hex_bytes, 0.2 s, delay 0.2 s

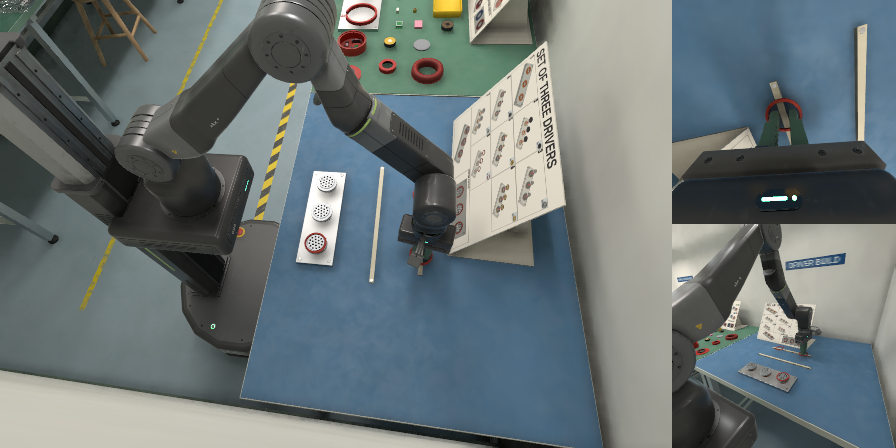R 125 819 357, 0 100 0, -95 0 33, 14. Base. Camera 840, -8 88 47, 100 9 0

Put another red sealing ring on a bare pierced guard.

800800800800800800C78800800800
